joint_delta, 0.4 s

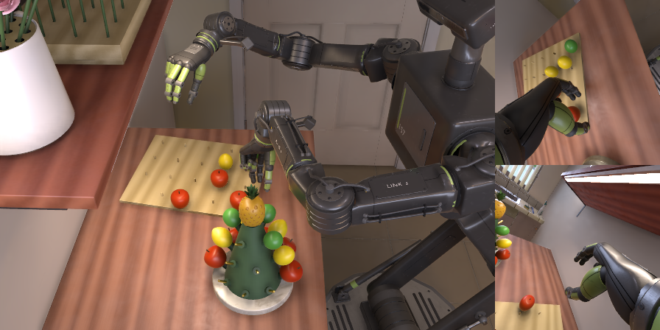R joints 67 47 -37 84 97 -57 -26, 613 -201 295, 38 43 -82, 53 63 57, 58, tips 15 10 124, 23 83 126, 6 83 126, -10 41 66, -22 39 59. L joints 83 1 -85 86 72 -81 1, 435 -98 79, 11 43 -90, -19 89 40, 58, tips 15 -10 125, 24 -83 126, 6 -84 126, -10 -40 66, -21 -39 59. Torso joints 410. Base. Camera 623 878 1015, -11 -74 -66, -99 17 -2

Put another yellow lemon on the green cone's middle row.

R506498499498499496503501t500500500i500500500m500501500r500500499l500500500 L508434503417505626598500t500500500i500500500m500499500r500500500l500500500 T496 B500500500
